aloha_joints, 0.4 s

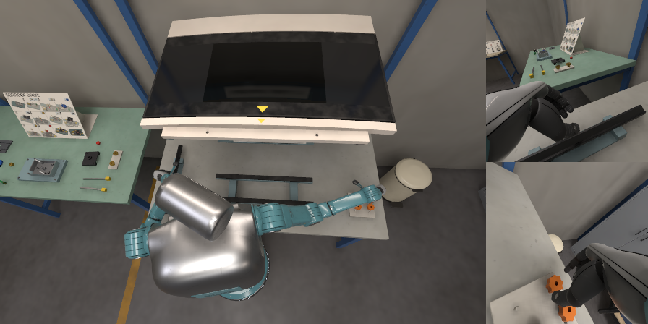R joints 13 35 82 68 3 -67 -8, 159 -809 65, 0 0 -100, 24 -97 0, 28, tips 15 17 125, 16 76 126, 6 44 74. L joints 19 21 -32 121 -21 -105 111, 483 245 130, 52 -12 -85, -24 -97 -1, 23, tips 15 -28 124, 22 -66 125, 4 -65 126. Torso joints 332. Base. Camera -134 -179 1336, 44 0 -90, -17 -98 -8
[0.338, 0.372, -0.550, 2.104, -0.369, -1.825, 1.936, 0.24, 0.015, -0.028, 0.124, 0.022, -0.066, 0.125, 0.004, -0.065, 0.126, 0.222, 0.609, 1.428, 1.195, 0.051, -1.173, -0.141, 0.29, 0.015, 0.017, 0.125, 0.016, 0.076, 0.126, 0.006, 0.044, 0.074, 0.332, 0.000, 0.000, 0.000]

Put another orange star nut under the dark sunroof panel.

[0.338, 0.372, -0.550, 2.104, -0.369, -1.825, 1.936, 0.24, 0.016, -0.028, 0.124, 0.022, -0.066, 0.125, 0.004, -0.065, 0.126, 0.217, 0.591, 1.430, 1.137, 0.055, -1.095, -0.145, 0.29, 0.015, 0.017, 0.125, 0.016, 0.076, 0.126, 0.006, 0.043, 0.074, 0.332, 0.000, 0.000, 0.000]
